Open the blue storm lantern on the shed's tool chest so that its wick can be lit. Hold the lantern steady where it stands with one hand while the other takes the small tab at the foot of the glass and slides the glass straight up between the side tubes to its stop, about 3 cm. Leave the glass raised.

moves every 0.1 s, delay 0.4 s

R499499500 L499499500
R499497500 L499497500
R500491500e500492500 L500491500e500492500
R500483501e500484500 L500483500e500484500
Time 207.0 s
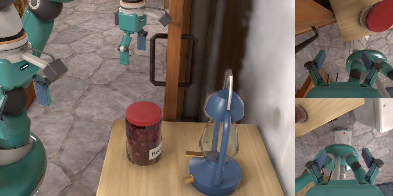C533 R447588362500600500459500409096e385566359 L492598452500600500459500409096e429567473

R500477501e500479500 L499477501e500479500
R499472501e504480502 L499472501e502480498
R499472500e503480502 L500473500e502479498
R500477500e500478500 L500477500e500478500
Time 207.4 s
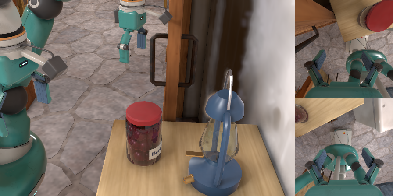C533 R447585362500600500459500409096e386565359 L492596451500600500459500409096e429566473

R499478500e499478499 L499478500e499478501
R499476500e500479500 L499476501e500479500
R500476500e500478500 L500477500e500478500
R500477500e500478500 L500477500e500478500
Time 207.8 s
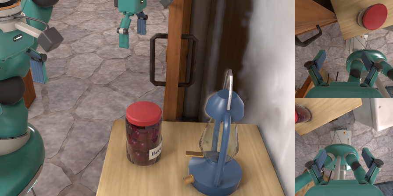C533 R447574362500600500460500409096e387556360 L492585452500600500459500409096e429557473

R500478500e499478500 L499477500e499478500
R499481500e497477498 L499480500e498478502
R499487501e494480497 L499488500e497481503
hold
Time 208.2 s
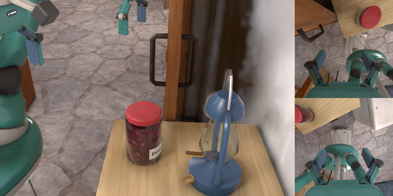C533 R447565362500600500460500409096e387547360 L492576452500600500459500409096e429548473

hold
hold
hold
R499498500
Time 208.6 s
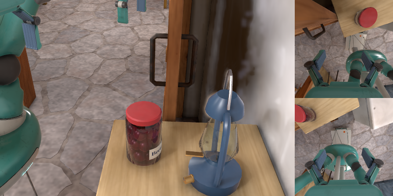C533 R447559362500600500460500409096e386538359 L492569451500600500459500409096e429539473

R501500501500500500460 L500498500500500499460
R505504502500499499460 L503500498499500498460
R512510505501499497460 L508503494498501496460
R521517508502498494460 L513507489498502494460
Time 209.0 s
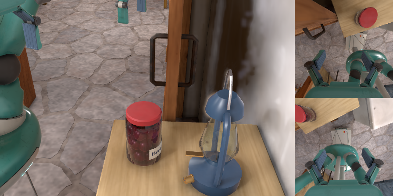C533 R447559362500600500459500409096e385537359 L492570451500600500459500409096e429538473

R529524511503497493460 L517509485497502492460
R535530513503497492469 L521512482496502490460
R538533515503497491500 L523513481495502489472
R539534516503496490500 L524513481495503488500
